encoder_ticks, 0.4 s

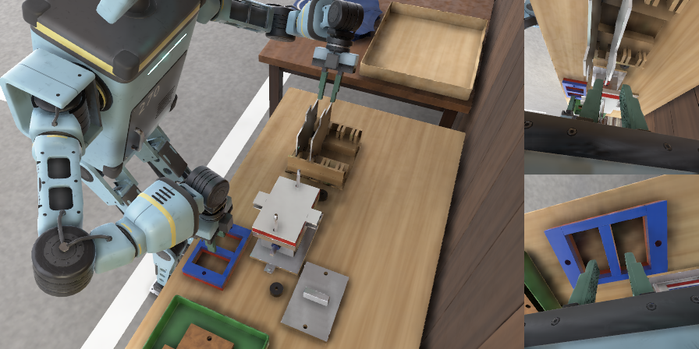R joints 99 57 -98 128 -108 80 -106, 367 -239 70, 0 -1 -100, 2 100 -1, 36. L joints 70 40 -29 104 87 -100 -43, 494 204 217, 2 -53 -85, 100 0 2, 24. Torso joints 441. Base. Camera 714 -720 1005, -27 59 -77, 92 39 -2
3180,2700,928,3502,822,2954,838,36,2848,2507,1716,3231,3033,910,1554,24,441,0,0,2048

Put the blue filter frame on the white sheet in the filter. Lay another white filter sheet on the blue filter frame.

3180,2700,928,3502,823,2955,839,36,2826,2511,1713,3221,3028,921,1533,24,441,0,0,2048
